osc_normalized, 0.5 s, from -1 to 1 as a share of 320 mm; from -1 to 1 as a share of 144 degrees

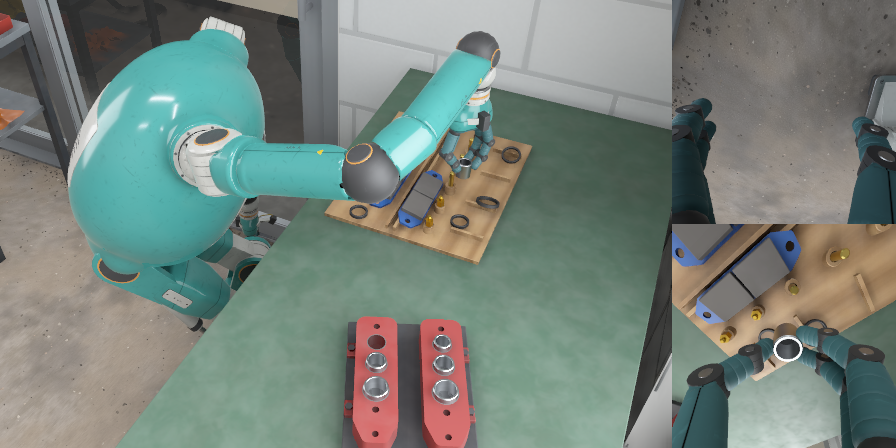R 558 -210 970, 2 0 -100, 88 47 1, 18, tips 0 -17 145, 12 19 146, -12 19 146. L 85 354 217, 0 1 -100, 0 -100 -1, 126, tips 0 75 145, 12 -74 147, -12 -74 147. Base. Camera 242 -1273 1812, 5 73 -68, 100 -7 0

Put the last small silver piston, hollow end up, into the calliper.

[-0.224, -0.390, 0.005, 0.002, 0.000, -0.087, 0.94, 0.000, 0.000, 0.000, 0.000, 0.000, 0.000, 0.000, 0.000, 0.000, 0.000, 0.000, 0.000, 0.000, 0.000, 0.000, -1.00, 0.000, 0.000, 0.000, 0.000, 0.000, 0.000, 0.000, 0.000, 0.000, 0.000, 0.000, 0.000]
